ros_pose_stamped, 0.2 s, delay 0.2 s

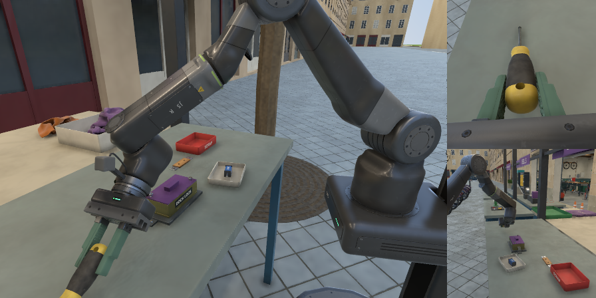R 631 357 63, 13 81 -57, 99 -16 0, 32. Base. Camera 364 643 404, 16 -91 -38, -99 -17 0
pose: {position: {x: 0.6311, y: 0.3574, z: 0.0633}, orientation: {x: -0.675, y: -0.573, z: -0.353, w: 0.300}}
gripper: {position: 0.0319}
base: {forward: 0.0000, left: 0.0000, turn_left: 0.000}

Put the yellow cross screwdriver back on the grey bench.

pose: {position: {x: 0.6288, y: 0.3449, z: 0.0184}, orientation: {x: -0.676, y: -0.576, z: -0.350, w: 0.297}}
gripper: {position: 0.0000}
